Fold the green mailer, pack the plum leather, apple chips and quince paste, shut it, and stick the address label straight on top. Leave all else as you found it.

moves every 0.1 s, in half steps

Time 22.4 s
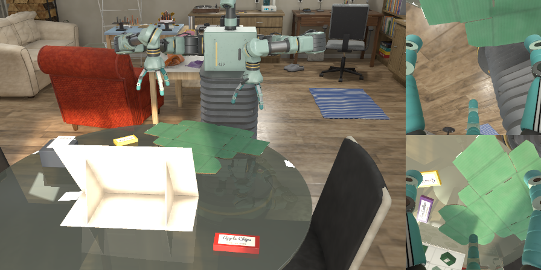C524 R443635679500600500600500491142t500418647i571541647m429541647e401595732 L552650670500600500400500509142t500582647i571459647m429459647e621587684

R502496501 L502498501
B500502495
B499508482
R503498503 B498516464
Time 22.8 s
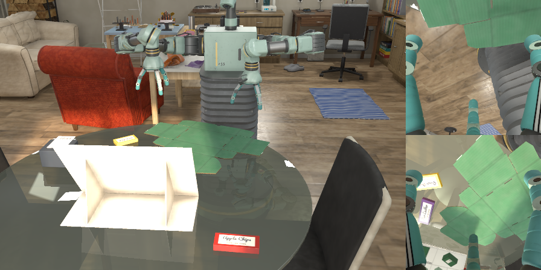C524 R441635682501600500599500489142t500418647i571541647m429541647e401595734 L550650670500600500401500512142t500582647i571459647m429459647e620587683

B497523447
B497528435
B497531428
B497532427
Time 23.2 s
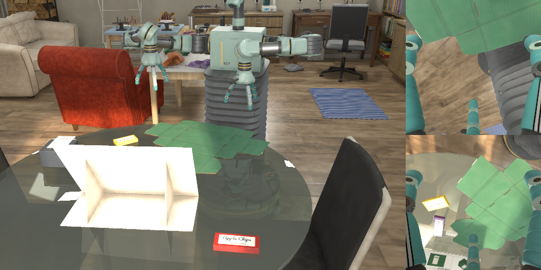C524 R437634698500600500596500473142t500418647i571541647m429541647e405595757 L543649669500600500404500527142t500582647i571459647m429459647e613587670

B497530433
B497525443
B498518459
B499509477
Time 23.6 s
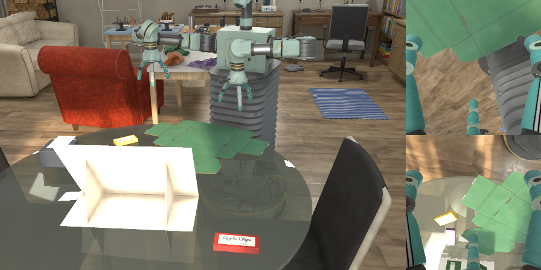C524 R436634715500600500590500457142t500418647i571541647m429541647e413595778 L535650669500600500410500543142t500582647i571459647m429459647e604587658

hold
hold
hold
hold
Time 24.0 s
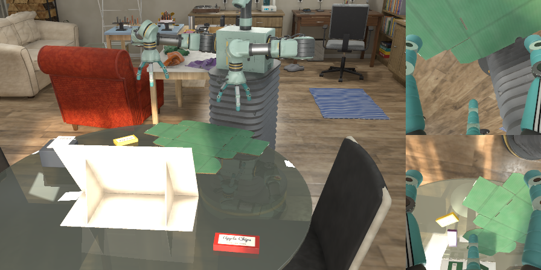C524 R434635716500600500590500457142t500418647i571541647m429541647e414595780 L533650669500600500410500543142t500582647i571459647m429459647e603587658

hold
hold
hold
hold
hold
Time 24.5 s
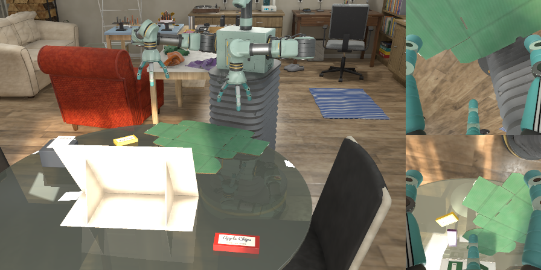C524 R435635716500600500590500457142t500418647i571541647m429541647e414595780 L534650669500600500410500543142t500582647i571459647m429459647e603587658

hold
R504498501500498500500
R507498498498496499500
R508500496497492497500
R511500493497488495500
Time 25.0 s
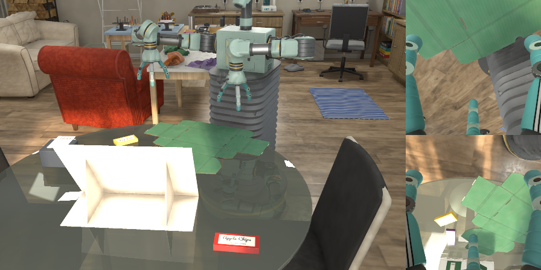C524 R435635715501600499591499459142t500418647i571541647m429541647e414595780 L534650669500600500410500543142t500582647i571459647m429459647e603587658

R514502493497484495500e501498496
R517502488495480493500e501496496
R521504487494478492500e501498496
R526504485490474490500e501504493
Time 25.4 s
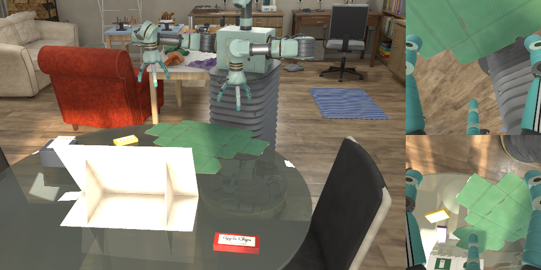C524 R438636713505600497595495468142t500418647i571541647m429541647e414595780 L534650669500600500410500543142t500582647i571459647m429459647e603587658

R528506482489472488500e501504493
R533504478487468487500e501502493
R538506477484466484500e501504493
R543504473484464482500e501504493
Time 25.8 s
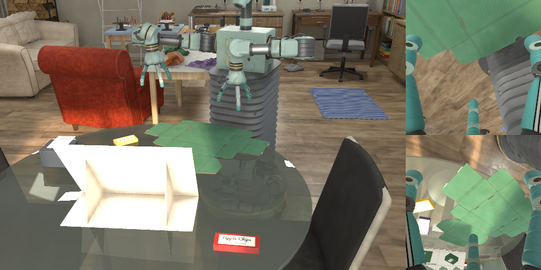C524 R443637710513599492598486486142t500418647i571541647m429541647e414595779 L534650669500600500410500543142t500582647i571459647m429459647e603587658

R549502473481462479500e501506493
R551500470477462478500e501506493
R555496468473462476500e501506493
R559494466472462474500e499510494
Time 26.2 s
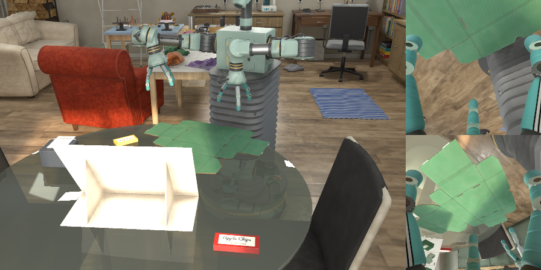C524 R450638705525596486597476506142t500418647i571541647m429541647e414596779 L534650669500600500410500543142t500582647i571459647m429459647e603587658

R563488464468464473500e501508493
R569482461465464471500e501506493
R570476459460468470500e501508493
R570470456459470468500e501506493
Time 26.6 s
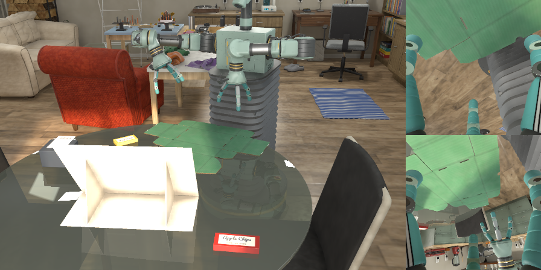C524 R460636699543587477588465531142t500418647i571541647m429541647e414597778 L534650669500600500410500543142t500582647i571459647m429459647e603587658

R567464454456474466500e501506493
R565458450453478466500e501506493
R557450446450484466500e501508493
R550442443447492467500e501510493
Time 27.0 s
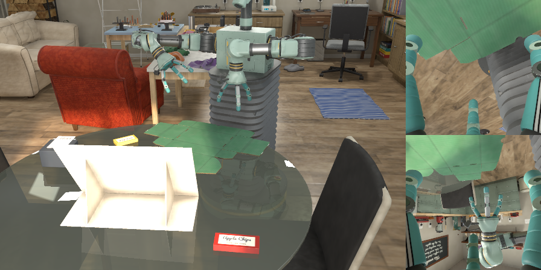C524 R472630691562570465575460553142t500418647i571541647m429541647e414598778 L534650669500600500410500543142t500582647i571459647m429459647e603587658

R541438441448498465500e499514494
R534434437450506464500e499512494
R529432436457516462500e500514490
R528434438469524456500e503508484
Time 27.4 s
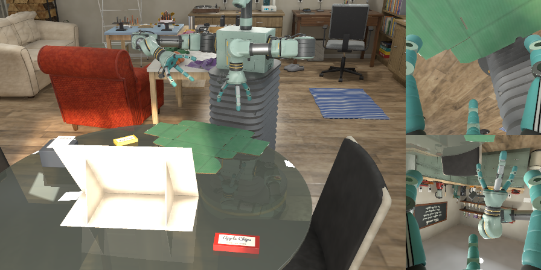C524 R479619680574544449566463565142t500418647i571541647m429541647e414599777 L534649669500600500410500543142t500582647i571459647m429459647e603587658

R527438439482530449500e504508480
R521444440493534445500e505508475
R509456435499538445500e506510471
R494472435508544447500
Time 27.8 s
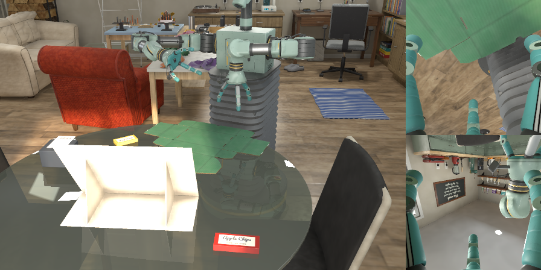C524 R482608668572515432564449557142t500418647i571541647m429541647e414600774 L534649669500600500410500543142t500582647i571459647m429459647e603587658

R481492435512548451500
R471510437521552453500
R462532443527554458500e506512474
R455554450533554463500e507512472
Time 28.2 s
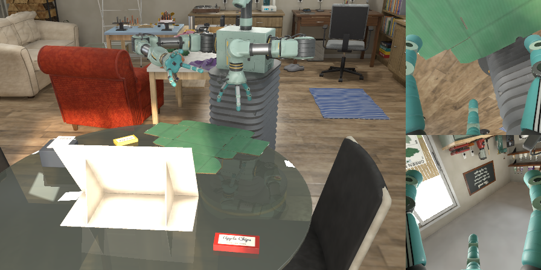C524 R478608657553505415560427533142t500418647i571541647m429541647e415601770 L534650669500600500410500543142t500582647i571459647m429459647e603587658

R452578461540556471500e509510471
R451598475546556476500e509514471
R454616490554554482500e509510471 Le498498499
R456624506556550489500e510508472
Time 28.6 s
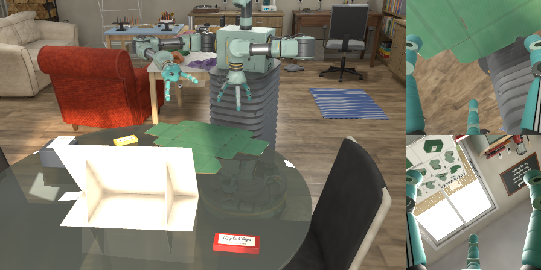C524 R469623651527521406552415496142t500418647i571541647m429541647e416603766 L534649669500600500410500543142t500582647i571459647m429459647e603586658

R462620518558544499500e510500469 Le500506500
R468606526558536509500e514494465
R475586531556526520500e515482463
R481570529554510535500e520482454
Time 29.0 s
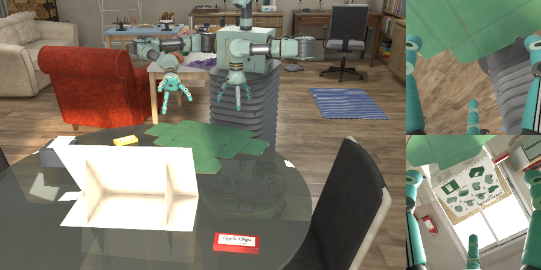C524 R462641653508547412548421462142t500418647i571541647m429541647e418603761 L534649669500600500410500543142t500582647i571459647m429459647e603587658

R489550517549490548500e521480453
R495526503542474556500e524480449
R499514494537462556500e526486446
R506506492534456554500e526486449
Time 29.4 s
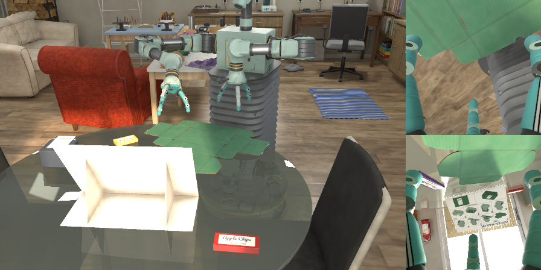C524 R460651656495570429571452448142t500418647i571541647m429541647e421600754 L534650669500600500410500543142t500582647i571459647m429459647e603587658

R509498492533452551500e525484454
R514500496533448548500e526486456
R514498501534448544500e526488459
R513498506534446541500e525494461
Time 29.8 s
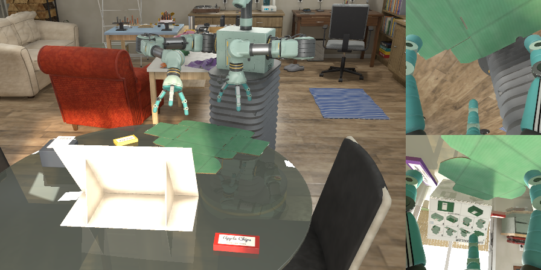C524 R461652655493581441592483466142t500418647i571541647m429541647e425597747 L534650669500600500410500543142t500582647i571459647m429459647e603587658

R507502514535446536500e521492468
R503504518534444534500e519498471
R499506523535444529500e516496477
R501506524535444526500e515500479
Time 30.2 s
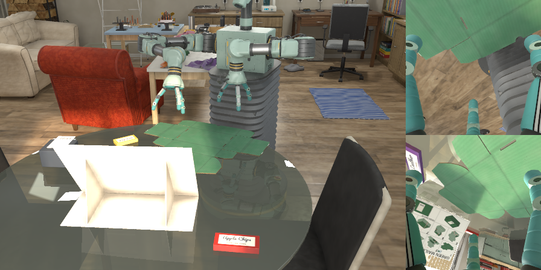C524 R462652658492588454599505491142t500418647i571541647m429541647e428596743 L534650669500600500410500543142t500582647i571459647m429459647e603587658

R502504525533444522500e515500479
R505500525530444520500e514502480
R505500525530444517500e515502479
R505498525528446513500e515504479
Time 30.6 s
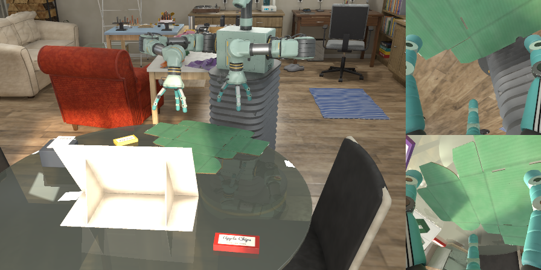C524 R462654662492595469596516525142t500418647i571541647m429541647e430596740 L534649669500600500410500543142t500582647i571459647m429459647e603587658

R507496524528448510500
R509494523525448508500
R511494522522450505500
R512492520520452504500
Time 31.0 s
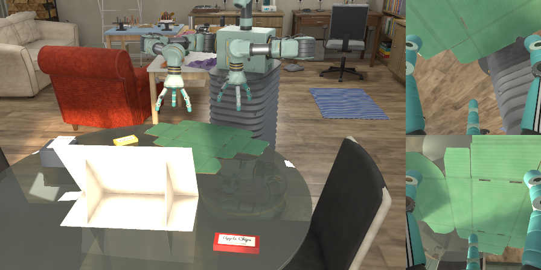C524 R463654666495598483580515558142t500418647i571541647m429541647e432595738 L534650669500600500410500543142t500582647i571459647m429459647e603587658

R510492519519456502500
R509492518517460501500
R509492515514462499500
R507492514513466497500
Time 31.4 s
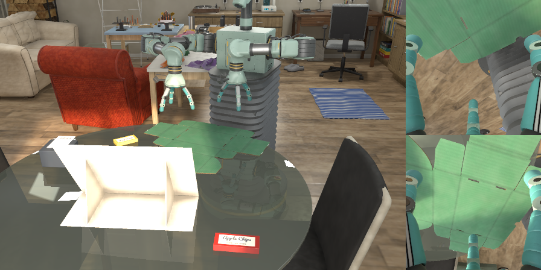C524 R465653669497600491566509575142t500418647i571541647m429541647e433595736 L534650669500600500410500543142t500582647i571459647m429459647e603587658

R508492512513470497500
R507494511510474498500
R508494509508478499500
R506494508506480499500
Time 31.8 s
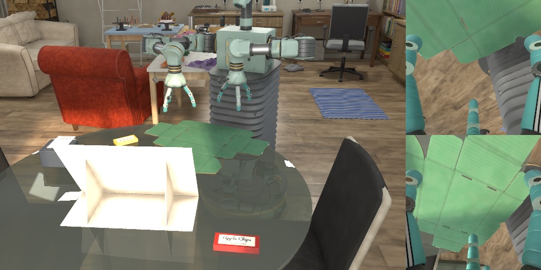C524 R466652671499600497551503586142t500418647i571541647m429541647e434595735 L534650669500600500410500543142t500582647i571459647m429459647e603587658

R505494507506484499500
R502494507504488498500
hold
hold
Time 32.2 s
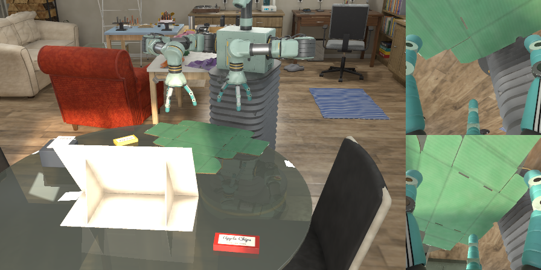C524 R467652672500600500544500590142t500418647i571541647m429541647e435595734 L534650669500600500410500543142t500582647i571459647m429459647e603587658

hold
hold
R502498501
hold
R503496503
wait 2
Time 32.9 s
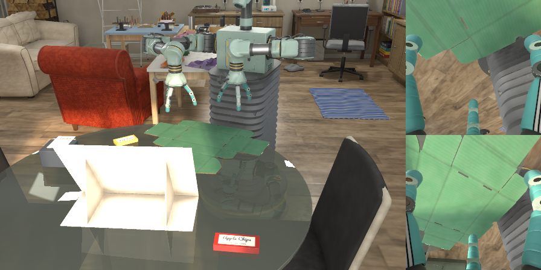C524 R467651672500600500544500590142t500418647i571541647m429541647e435595734 L534650669500600500410500543142t500582647i571459647m429459647e603587658

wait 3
L502498504502500501500
L501500508504500501500
L500500513507502504500
L498502519510502503500e501506498
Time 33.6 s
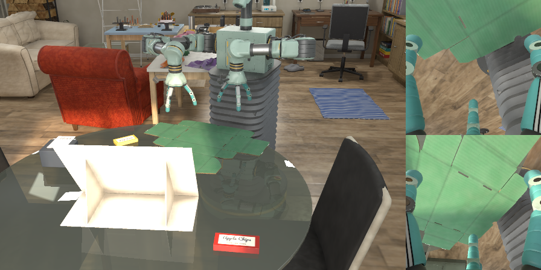C524 R467651672500600500544500590142t500418647i571541647m429541647e435595734 L534650670500600502410499543142t500582647i571459647m429459647e603587658

L497502523513502506500e503502500
L494504529518502507500e506502499
L493504533521502509500e508506499
L492502538524500512500e508510499
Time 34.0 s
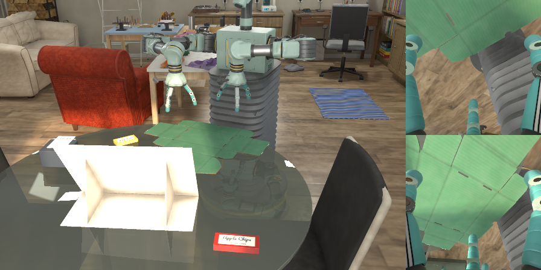C524 R467651672500600500544500590142t500418647i571541647m429541647e435595734 L533650673497600509411493544142t500582647i571459647m429459647e604588658

L490502544528500513500e511510499
L489498548531498515500e511512499
L485494553533498517500e514512499
L481490554536496519500e517514498
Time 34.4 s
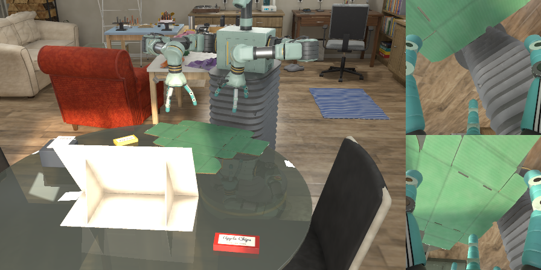C524 R467651672500600500544500590142t500418647i571541647m429541647e435595734 L530651681488596527412478541142t500582647i571459647m429459647e607589657

L478484555540494520500e517516498
L474480554543490523500e517518498
L470472553545486524500e520520498
L465466549546482525500e523524498
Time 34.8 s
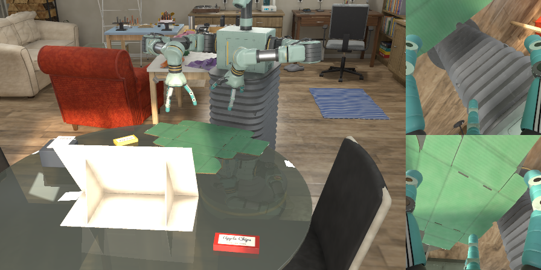C524 R467651672500600500544500590142t500418647i571541647m429541647e435595734 L526648691476585547414459530142t500582647i571459647m429459647e610591657

L463458542548476527500e524524499
L459452534550472528500e526522500
L455446523550466528500e527518502
L453440510551462526500e527518502
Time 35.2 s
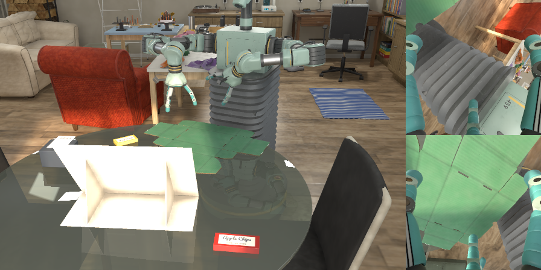C524 R467651672500600500544500590142t500418647i571541647m429541647e435595734 L519640697456564563419441504142t500582647i571459647m429459647e614594657

L450438495549456525500e527522502
L451438478551452524500e524524502
L451442459550446521500e529524503
L453448443551442516500e526524503
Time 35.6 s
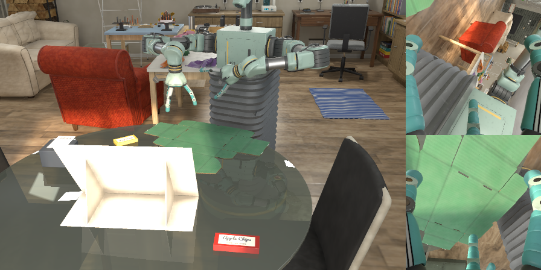C524 R467651672500600500544500590142t500418647i571541647m429541647e435595734 L511631695435542564429435471142t500582647i571459647m429459647e619597658

L455454429551438514500e526524503
L459462417550436508500e526522503
L466470410550434505500e523520503
L470480405550434499500e516514503
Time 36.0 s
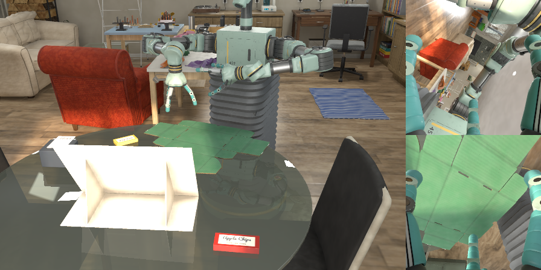C524 R467651672500600500544500590142t500418647i571541647m429541647e435595734 L502623681412519543454447428142t500582647i571459647m429459647e623599659

L475488407549434494500
L480498411550436487500
L485506420551438482500
L489516431551442480500e494500498
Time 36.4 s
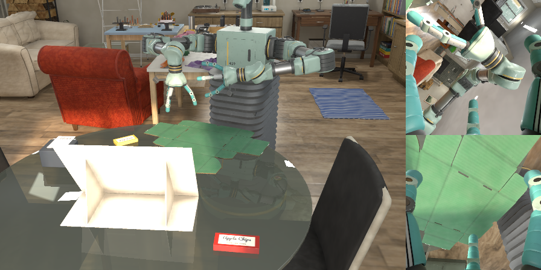C524 R467651672500600500544500590142t500418647i571541647m429541647e435595734 L498622665402516513483473405142t500582647i571459647m429459647e625600659

L495526447552444475500e490500497
L501534462550448471500e485498496
L508542478549454465500e475492495
L515546494546458463500e475488495
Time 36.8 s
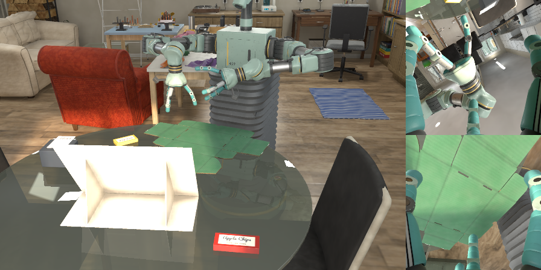C524 R467651672500600500544500590142t500418647i571541647m429541647e435595734 L498628656405530490511502401142t500582647i571459647m429459647e623600659

L523552506544462459500e475486495
L532558521541466456500e475490495
L538556529537470452500e475486495
L548556539535474451500e474484497
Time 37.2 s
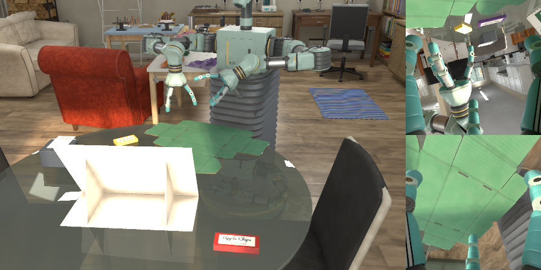C524 R467651672500600500544500590142t500418647i571541647m429541647e435595734 L502638657418555483533521408142t500582647i571459647m429459647e620598658

L554552545531478450500e474486497
L560550552528482450500e476484498
L565542553524486449500e477490497
L568538556522490451500e478490498
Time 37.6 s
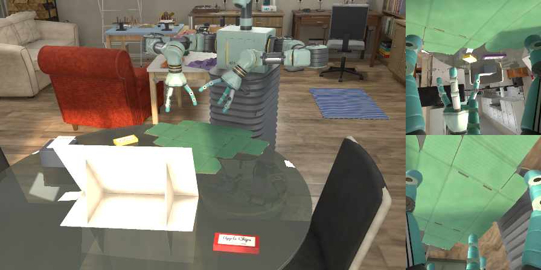C524 R467651672500600500544500590142t500418647i571541647m429541647e435595734 L512647665438577485550524417142t500582647i571459647m429459647e617595658

L571530556519494451500e481490498
L570524553517496454500e480490499
L569518552513498456500e480490499
L567512548510500459500e483492499
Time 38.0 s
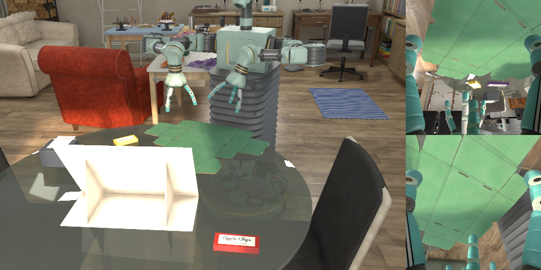C524 R467651672500600500544500590142t500418647i571541647m429541647e435595734 L523652673458591492557519420142t500582647i571459647m429459647e614594657

L564506545509502461500e484496497
L561502540506504464500e487498497
L556498536505506468500e488496498
L553498530506506471500e487498500
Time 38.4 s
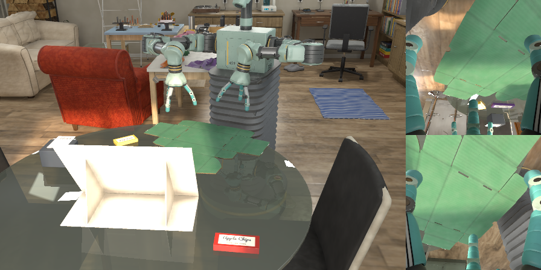C524 R467651672500600500544500590142t500418647i571541647m429541647e435595734 L535654680481598497559509420142t500582647i571459647m429459647e612593657

L546494525503506474500e490494500
L539494522503506477500e487496500
L533494520502506481500e490498500
L526494516501504486500e493500499
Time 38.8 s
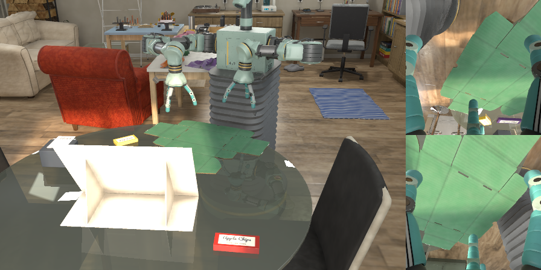C524 R467651672500600500544500590142t500418647i571541647m429541647e435595734 L542653684494600500557503418142t500582647i571459647m429459647e610591657

L521494512502504488500e496500499
L516496508499502492500e496502499
L511496506499502494500
hold
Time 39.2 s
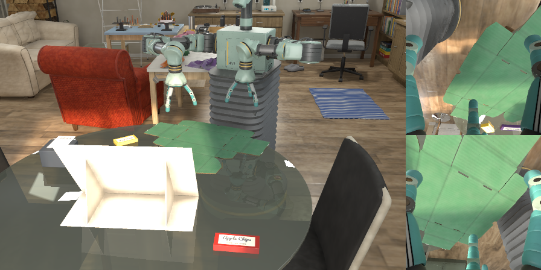C524 R467651672500600500544500590142t500418647i571541647m429541647e435595734 L545653685499600500556500417142t500582647i571459647m429459647e610591657

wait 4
L500496503
hold
hold
hold
R520522482 L490514515t500497500i498501500m502501500
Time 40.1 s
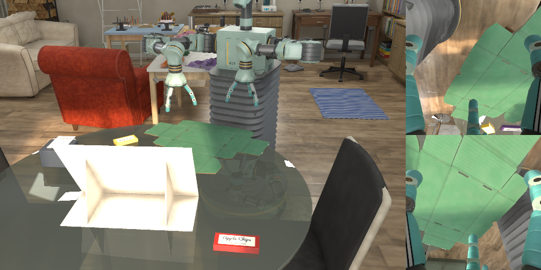C524 R467651672500600500544500590142t500418647i571541647m429541647e435595734 L546652686500600500556500417142t500582647i571459647m429459647e609591657

R538546464 L479530529t500493502i491505503m509505503
R556570445 L468544541t500497500i497502500m503502500
R560576440 L464548543t500493502i491505503m509505503
R560576440 L463548545t500501499i502499499m498499499
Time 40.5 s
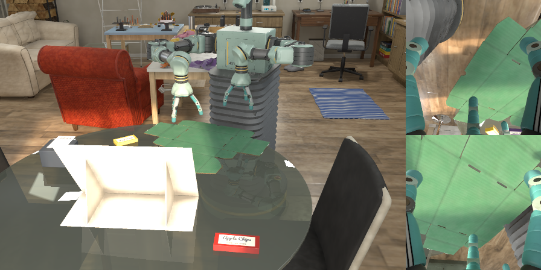C524 R474661664500600501544499590142t500418647i571541647m429541647e441602727 L541658691500600500556500417136t500577648i565462648m435462648e602594656

R558576442 L463550545t500496501i494503502m506503502
R556578445 L463548545t500503499i504498498m496498498
R552580450497500500500 L464548543
R536584465 L464548543i505497498m495497498
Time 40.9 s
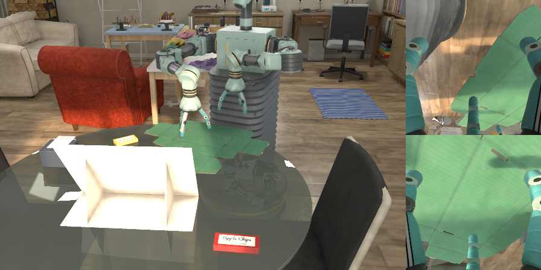C524 R484676654500600501544499590142t500418647i571541647m429541647e453611718 L535668698500600500556500417137t500577647i566462647m434462647e591600656

R521582481 L464550543t500502499
R507568495e519542495 L463550545e440554510
R502552501e513534497 L463548545
R500536503 L463548545
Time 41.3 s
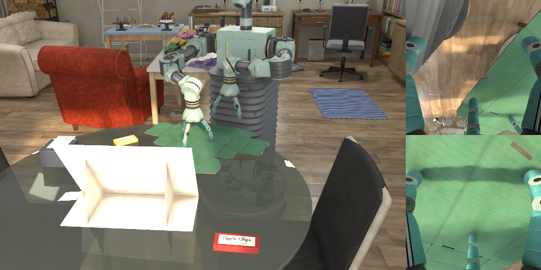C524 R485687652500600500544500590142t500418647i571541647m429541647e457619716 L528676705500600500556500417140t500578647i568461647m432461647e580607658

R500530503 L466546542
L476532529
hold
R501522506 L495504503
